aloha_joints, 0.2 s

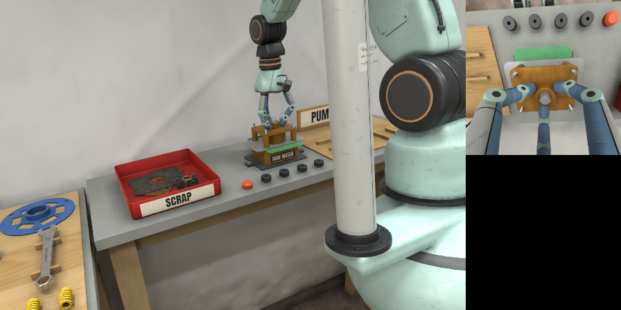R joints -5 18 112 0 45 -51, 421 40 105, -4 0 -100, 55 84 -2, 32, tips 0 -23 146, 23 13 146, -20 13 145. Torso joints 280. Base. Camera -411 515 408, 86 -35 -38, -41 -91 -9
[-0.089, 0.306, 1.952, -0.005, 0.790, -0.897, 0.23, 0.000, -0.023, 0.146, 0.023, 0.013, 0.146, -0.020, 0.013, 0.145, 0.280, 0.000, 0.000, 0.000]

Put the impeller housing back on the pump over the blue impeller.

[-0.095, 0.263, 1.948, -0.007, 0.832, -0.868, 0.24, 0.000, -0.024, 0.146, 0.023, 0.013, 0.146, -0.020, 0.013, 0.145, 0.280, 0.000, 0.000, 0.000]
